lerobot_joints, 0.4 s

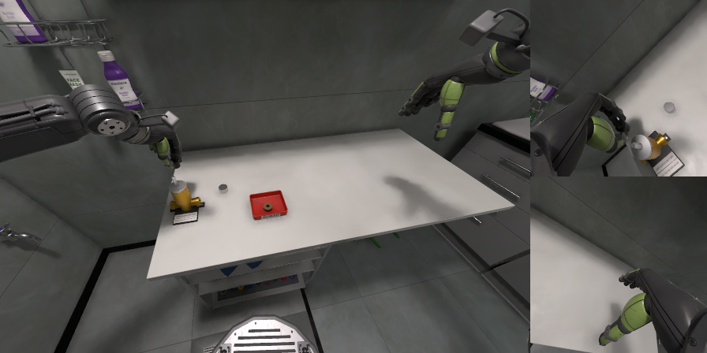R joints 100 66 -59 99 -99 98 -151, 474 -365 307, 0 0 -100, 100 0 0, 96, tips 15 -12 123, 21 106 124, 4 106 125, -13 107 122, -28 104 102. L joints 121 59 -111 112 76 -66 56, 509 253 173, 1 1 -100, -100 1 -1, 16, tips 15 -29 124, 24 -61 126, 6 -59 124, -10 -42 57, -22 -41 52. Torso joints 306. Camera 104 -3 495, 72 -1 -69, -2 -100 0
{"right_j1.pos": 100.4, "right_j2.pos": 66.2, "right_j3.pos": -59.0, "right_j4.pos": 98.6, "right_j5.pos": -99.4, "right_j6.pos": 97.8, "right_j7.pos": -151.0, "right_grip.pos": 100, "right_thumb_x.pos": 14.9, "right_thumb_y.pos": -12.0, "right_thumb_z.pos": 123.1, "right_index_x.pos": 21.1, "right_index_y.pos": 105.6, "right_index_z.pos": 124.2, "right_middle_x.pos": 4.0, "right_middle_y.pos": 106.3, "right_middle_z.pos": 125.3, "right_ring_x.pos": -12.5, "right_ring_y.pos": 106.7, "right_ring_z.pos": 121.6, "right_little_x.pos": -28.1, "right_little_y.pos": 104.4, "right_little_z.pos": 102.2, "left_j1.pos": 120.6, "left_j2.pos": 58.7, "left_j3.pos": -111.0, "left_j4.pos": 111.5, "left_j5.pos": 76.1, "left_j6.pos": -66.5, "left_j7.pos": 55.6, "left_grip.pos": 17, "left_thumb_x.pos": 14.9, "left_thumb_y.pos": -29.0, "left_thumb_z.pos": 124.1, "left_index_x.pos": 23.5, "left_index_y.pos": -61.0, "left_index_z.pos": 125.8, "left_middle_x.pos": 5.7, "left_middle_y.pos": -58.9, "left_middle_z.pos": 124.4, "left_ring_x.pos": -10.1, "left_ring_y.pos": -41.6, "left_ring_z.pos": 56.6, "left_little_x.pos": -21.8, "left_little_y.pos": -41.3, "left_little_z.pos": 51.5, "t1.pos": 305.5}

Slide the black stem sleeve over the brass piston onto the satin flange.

{"right_j1.pos": 100.3, "right_j2.pos": 66.1, "right_j3.pos": -59.0, "right_j4.pos": 98.6, "right_j5.pos": -99.5, "right_j6.pos": 97.8, "right_j7.pos": -151.0, "right_grip.pos": 100, "right_thumb_x.pos": 14.9, "right_thumb_y.pos": -12.0, "right_thumb_z.pos": 123.1, "right_index_x.pos": 21.1, "right_index_y.pos": 105.6, "right_index_z.pos": 124.3, "right_middle_x.pos": 3.9, "right_middle_y.pos": 106.3, "right_middle_z.pos": 125.3, "right_ring_x.pos": -12.6, "right_ring_y.pos": 106.7, "right_ring_z.pos": 121.6, "right_little_x.pos": -28.2, "right_little_y.pos": 104.3, "right_little_z.pos": 102.2, "left_j1.pos": 121.8, "left_j2.pos": 63.4, "left_j3.pos": -110.5, "left_j4.pos": 116.3, "left_j5.pos": 76.1, "left_j6.pos": -68.5, "left_j7.pos": 55.1, "left_grip.pos": 1, "left_thumb_x.pos": 15.9, "left_thumb_y.pos": -36.0, "left_thumb_z.pos": 122.1, "left_index_x.pos": 22.7, "left_index_y.pos": -54.3, "left_index_z.pos": 123.7, "left_middle_x.pos": 5.7, "left_middle_y.pos": -56.2, "left_middle_z.pos": 123.3, "left_ring_x.pos": -10.2, "left_ring_y.pos": -43.4, "left_ring_z.pos": 55.7, "left_little_x.pos": -21.5, "left_little_y.pos": -41.6, "left_little_z.pos": 51.2, "t1.pos": 305.5}
